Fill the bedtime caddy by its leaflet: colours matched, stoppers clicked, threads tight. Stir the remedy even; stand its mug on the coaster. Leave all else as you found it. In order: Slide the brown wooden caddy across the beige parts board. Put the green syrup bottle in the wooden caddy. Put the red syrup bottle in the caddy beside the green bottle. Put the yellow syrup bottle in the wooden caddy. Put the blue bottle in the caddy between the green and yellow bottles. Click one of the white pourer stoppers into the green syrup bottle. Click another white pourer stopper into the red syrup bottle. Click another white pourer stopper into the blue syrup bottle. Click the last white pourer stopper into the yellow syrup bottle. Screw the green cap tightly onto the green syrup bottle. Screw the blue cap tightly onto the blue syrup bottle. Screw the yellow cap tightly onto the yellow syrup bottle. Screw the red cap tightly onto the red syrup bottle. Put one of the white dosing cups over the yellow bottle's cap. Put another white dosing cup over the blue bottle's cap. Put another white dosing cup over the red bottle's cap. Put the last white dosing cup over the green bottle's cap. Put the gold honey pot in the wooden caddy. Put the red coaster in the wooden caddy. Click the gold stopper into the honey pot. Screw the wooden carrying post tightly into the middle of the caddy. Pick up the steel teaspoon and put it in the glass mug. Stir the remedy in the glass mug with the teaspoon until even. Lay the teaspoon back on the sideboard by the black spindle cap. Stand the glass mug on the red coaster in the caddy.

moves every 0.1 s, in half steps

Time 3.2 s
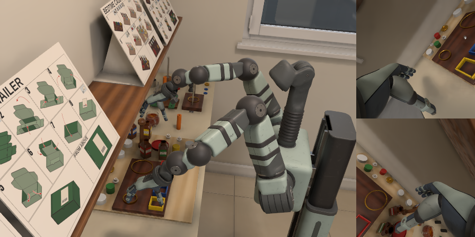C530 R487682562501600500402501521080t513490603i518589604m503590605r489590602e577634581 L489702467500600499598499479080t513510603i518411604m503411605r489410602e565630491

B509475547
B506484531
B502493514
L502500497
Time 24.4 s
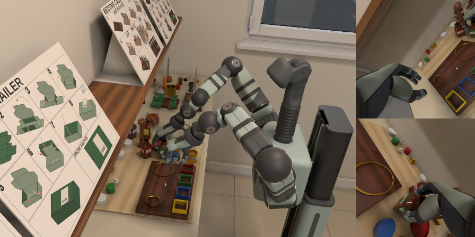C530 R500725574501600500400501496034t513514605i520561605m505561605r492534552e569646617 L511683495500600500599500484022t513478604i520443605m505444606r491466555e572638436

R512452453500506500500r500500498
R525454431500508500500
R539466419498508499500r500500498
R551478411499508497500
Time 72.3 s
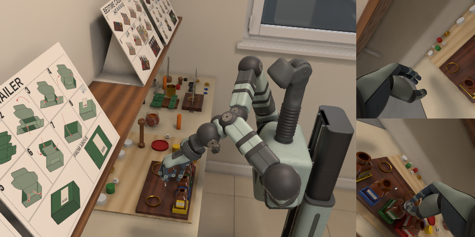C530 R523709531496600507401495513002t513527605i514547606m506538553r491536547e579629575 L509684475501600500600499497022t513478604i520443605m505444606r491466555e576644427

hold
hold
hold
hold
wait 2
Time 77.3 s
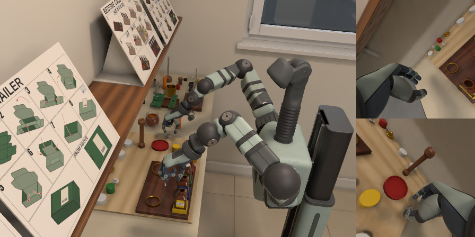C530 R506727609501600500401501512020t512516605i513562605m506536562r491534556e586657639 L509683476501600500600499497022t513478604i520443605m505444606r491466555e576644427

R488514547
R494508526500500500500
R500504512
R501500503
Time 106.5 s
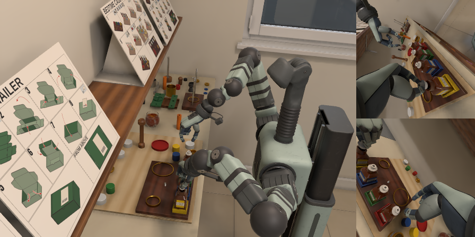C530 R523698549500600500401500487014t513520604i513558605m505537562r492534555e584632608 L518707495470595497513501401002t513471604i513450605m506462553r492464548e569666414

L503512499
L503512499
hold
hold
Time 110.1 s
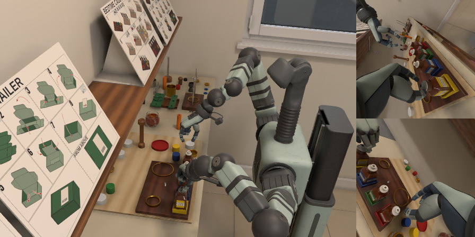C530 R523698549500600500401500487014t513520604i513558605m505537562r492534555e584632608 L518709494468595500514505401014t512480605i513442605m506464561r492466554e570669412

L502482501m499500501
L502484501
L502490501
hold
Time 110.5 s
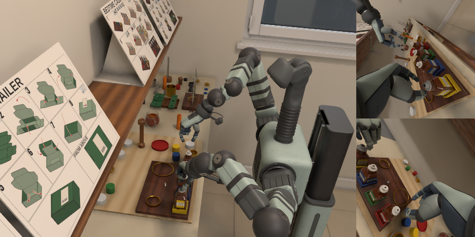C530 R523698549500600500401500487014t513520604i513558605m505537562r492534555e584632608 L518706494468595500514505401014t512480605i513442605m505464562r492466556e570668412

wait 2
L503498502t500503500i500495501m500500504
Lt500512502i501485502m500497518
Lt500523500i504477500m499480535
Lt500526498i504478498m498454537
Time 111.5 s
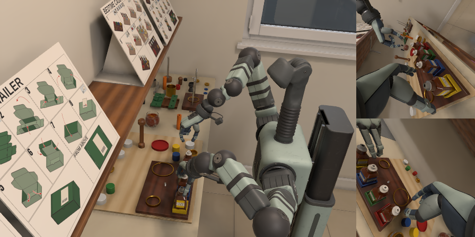C530 R523698549500600500401500487014t513520604i513558605m505537562r492534555e584632608 L518706494468595500514505401080t513510603i520411604m505411605r492466556e570667412

hold
hold
R504498512500502500500 L491502504500496500500t500498500i500505501m500503500
R506498525500504500500 L478506510501488498500t500495501i500509501m500506500
R508500545500508500500e506514534 L462510517503478495500t500492501i500511501m500509500
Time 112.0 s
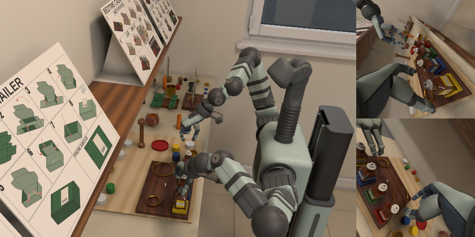C530 R524697551500600500401501488014t513520604i513558605m505537562r492534555e585632609 L515707495469595499518505402080t513508604i520417605m505413605r492466556e569666414

R510498562500512500500e502526550 L448512520504470493500t500490501i500510500m500510500
R511498579500514500500e514528558 L439516524506466494500t500489500i500504500m500511500
R513498592500516500500e530524560 L436516525506464494500t500495500i500504500m500505500
R517498596500518500500e538524558 L437516523507464492500t500496500i500503500m500505500
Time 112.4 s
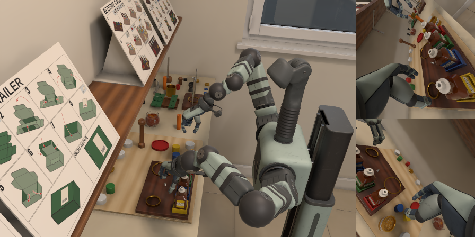C530 R526697567500600500400500499014t513520604i513558605m505537562r492534555e589637621 L502711500475597496542507409058t513496604i520425605m505425605r492466556e561661421

R516500598500520500500e537530555 L438516521507464492500t500498500i500501500m500501500
R514500597501520498500 L436518522506464494500t500493500i500502500m500503500r500500499
R514500597501518498500 L436518522504464493500t500498500r500501500
R515498595500518500500 L436518522504464493500t500497500i500503500m500503500r500500499
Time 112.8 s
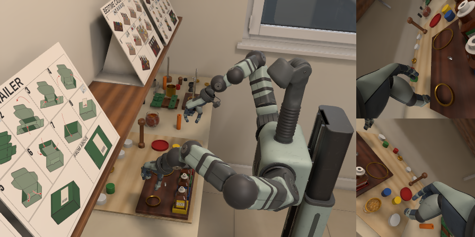C530 R529698588501600499401501513014t513520604i513558605m505537562r492534555e597644633 L488715505482598495565508424051t513492605i520428605m505428605r492466555e551657432

R516498591502518501500 L436518522506464494500t500501500i500501500m500501500r500500501
R513500575502516501500 L438518521506464494500
R510500557500512500500 L439518520507464492500i500499500
R507500539501508498500 L438518519507464492500e458512563
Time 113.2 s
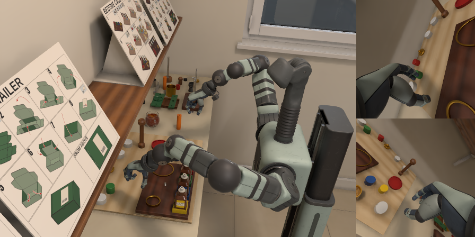C530 R531698605501600499403501524014t513520604i513558605m505537562r492534555e604652641 L475719510490599495583506445051t513493605i520429605m505429605r492466556e542656446

R504498524503504499500 L437518520506464494500r500500499e458516566
R502498508502502501500 L438518519506464494500e461518572
R502498501 L439518520506464494500e464522576
L442518519504466493500
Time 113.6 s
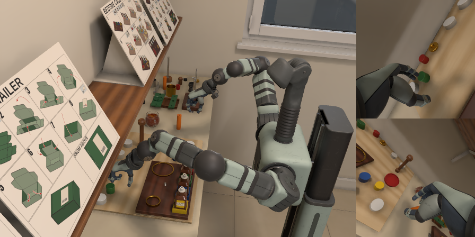C530 R531698609501600500403501526014t513520604i513558605m505537562r492534555e605653642 L461724515497600498595503470051t513493605i520429605m505429605r492466555e534660461

L448514518503470495500
L463510511504480498500
L478506506503486499500
L491502499
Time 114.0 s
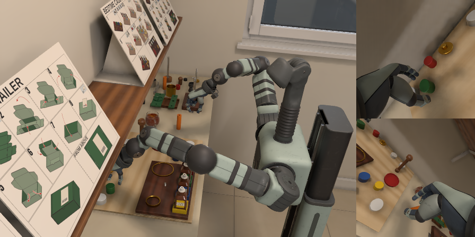C530 R531698609501600500403501526014t513520604i513558605m505537562r492534555e605653642 L452726518500600500599500487051t513493605i520429605m505429605r492466555e530664473

L498500499
hold
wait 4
R502498497 L502498497
hold
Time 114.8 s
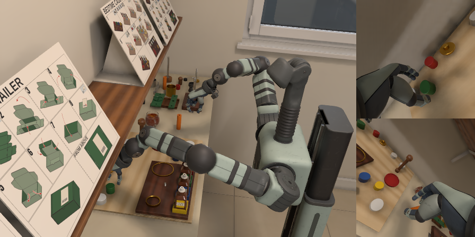C530 R531698609501600500403501526014t513520604i513558605m505537562r492534555e605653641 L452727518500600500599500487051t513493605i520429605m505429605r492466555e529664473

hold
hold
L502506497
L501516498t500498500i500501500m500502500
R501498498 L501528498501500498500t500495500i500505500m500505500
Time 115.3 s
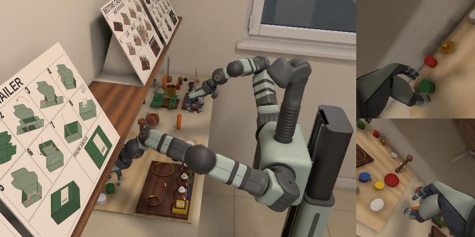C530 R531698608501600500403501526014t513520604i513558605m505537562r492534555e605653641 L452728518500600500599500487051t513492605i520429605m505429605r492466555e529665473

L501532498
L501526498t500496500i500505500m500505500
L501516498t500496500i500505500m500505500
Lt500496500i500505500m500505500
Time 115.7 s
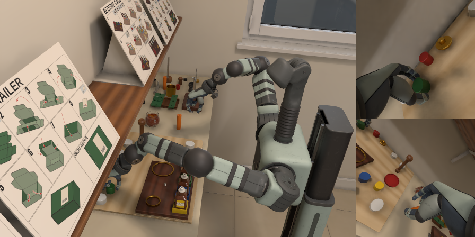C530 R531698608501600500403501526014t513520604i513558605m505537562r492534555e605653641 L451734518501600501599499487039t513487605i520435605m505436605r492466555e528667473

Lt500496500i500505500m500505500
Lt500496500i500505500m500505500
Lt500496500i500506500m500505500
Lt500495500i500506500m500505500
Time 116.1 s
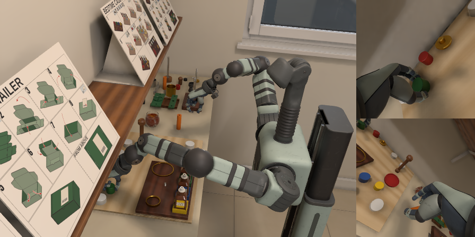C530 R531698608501600500403501526014t513520604i513558605m505537562r492534555e605653641 L451734518501600501599499487030t513483605i520441606m505441605r492466555e528668473

Lt500499500i500501500m501500500
Lt500491498i499504499m500502499
Lt501483496i499507498m500506498r500500498
Lt502479494i499511497m499509496
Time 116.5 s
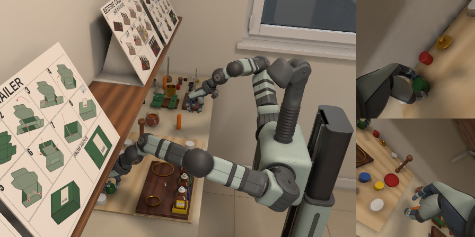C530 R531698608501600500403501526014t513520604i513558605m505537562r492534555e605653641 L451734518501600501599499487027t513482604i520442606m505442605r492466554e528668473

Lr500500497
L504498498t502480494i498512496m500511496
L510492499502498501500i498512497m500510497r500500498
L518482501502494501500r500500498
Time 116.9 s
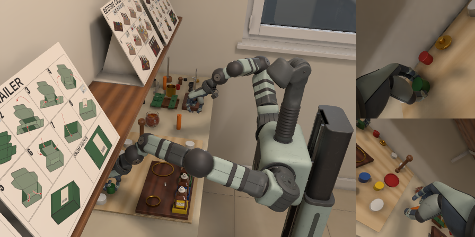C530 R531698608501600500403501526014t513520604i513558605m505537562r492534555e605653641 L452734518501600501599499488026t513482604i520442605m505443605r492466552e528667472

L527474505500490500500
L540470508500486500500r500500498
L557466511500478500500
L573460511500472500500r500499498
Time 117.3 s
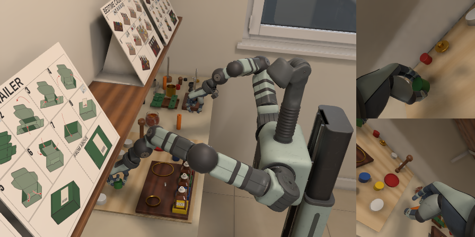C530 R531698608501600500403501526014t513520604i513558605m505537562r492534555e605653641 L460728520500600501600500499026t513481604i520442606m505443605r492466549e531661472

L584456515498468499500
L589454516499466497500e532450533
L590454517499464497500e544438543
L593454516501464498500r500499499e557432553
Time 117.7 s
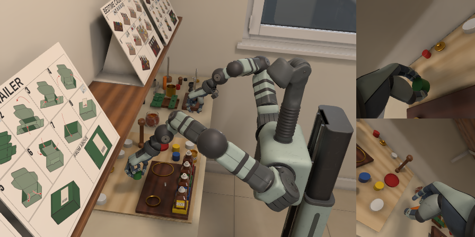C530 R531698608501600500403501526014t513520604i513558605m505537562r492534555e605653641 L479718523501600501597499524026t513481604i520442606m505443605r492465548e538650478

L594454514501464498500e569432556
L594456514499464497500e577438558
L592456513499464497500e582446558
L592458513499464497500e587454557
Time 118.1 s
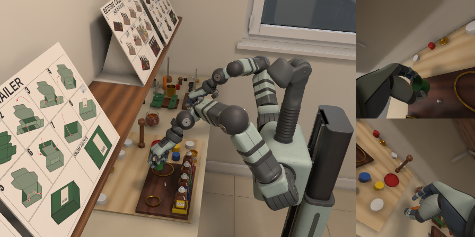C530 R531698609501600500403501526014t513520604i513558605m505537562r492534555e605653641 L499709527501600501587499549026t513481604i520442606m505443605r492464547e555636489

L594466514499466497500e588464552
L589476516499468497500e568478543
L576488513501470498500e547490535
L562500509501476498500e539494528
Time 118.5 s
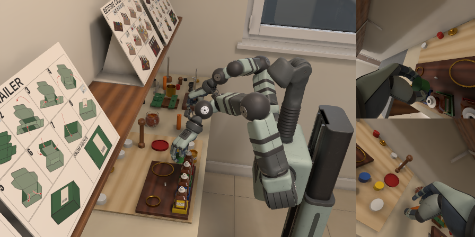C530 R531698609501600500403501526014t513520604i513558605m505537562r492534555e605653641 L519704530501600501571499571026t513481604i520442606m505443605r492464547e573630499

L542506504498484499500e526498523
L524504503500490500500
L513502501
hold
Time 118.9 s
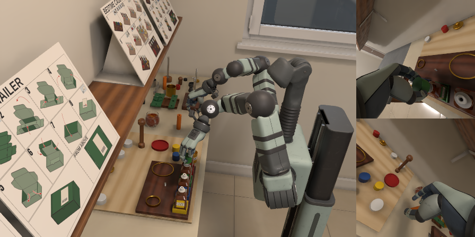C530 R531698609501600500403501526014t513520604i513558605m505537562r492534555e605652641 L524705531501600501566499575026t513481604i520442606m505443605r492464547e574629500

hold
hold
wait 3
L500506500502500501500
L499514502502498504500
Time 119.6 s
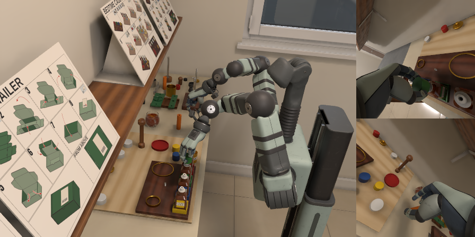C530 R531698608501600500403501526014t513520604i513558605m505537562r492534555e605653641 L523705531501600501566499575026t513481604i520442606m505443605r492464547e573630500

L502520501
L503524499
L501522498
L501518498
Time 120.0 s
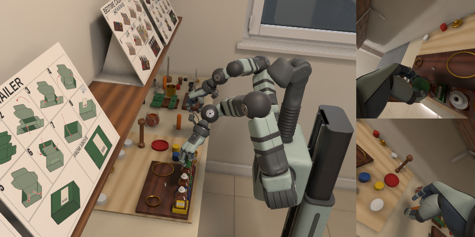C530 R531698608501600500403501526014t513520604i513558605m505537562r492534555e605653641 L523710531499600502566499576026t513481604i520442606m505443605r492464547e571631501

hold
hold
hold
hold
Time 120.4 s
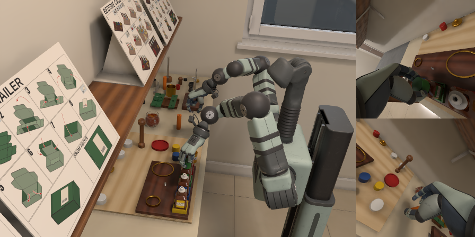C530 R531698608501600500403501526014t513520604i513558605m505537562r492534555e605653641 L523711531499600502566499576026t513481604i520442606m505443605r492464547e570631501

L501502498502514501500
L501502498502528501500t502481496
L503500499500548500500
L501502498500568500500t501482496m500509497e486488433
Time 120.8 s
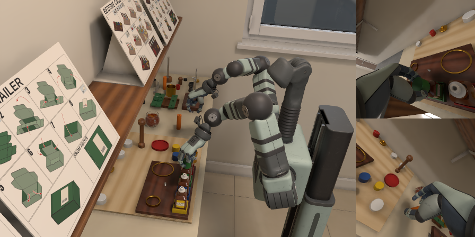C530 R531698608501600500403501526014t513520604i513558605m505537562r492534555e605653641 L523711531499600502583500555026t513482605i520442606m505443605r492464547e571629496

L501502498501588498500i499511497m500508497e464496401
L501502498501600498500e446510379
L501502498502606501500
L503502499502606501500e455532368
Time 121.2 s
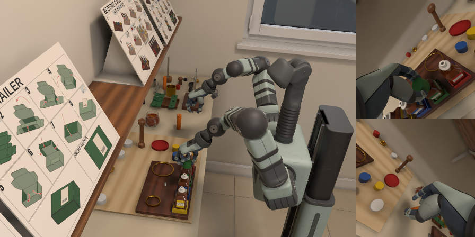C530 R531698608501600500403501526014t513520604i513558605m505537562r492534555e605653641 L523711531501600502599499485026t513482605i520443606m505444605r492464547e562630472

L505502499502606501500
L503502499502608501500
L501502498500606500500
L501500498500606500500
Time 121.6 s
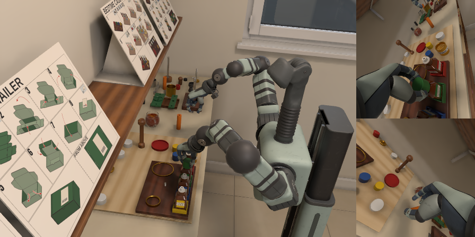C530 R531698608501600500403501526014t513520604i513558605m505537562r492534555e605653641 L523711531502600500559499419026t513482605i520443606m505444605r492464547e554642448

L501502498502606501500
L501502498502606501500
L501500498500606500500
L501502498500606500500
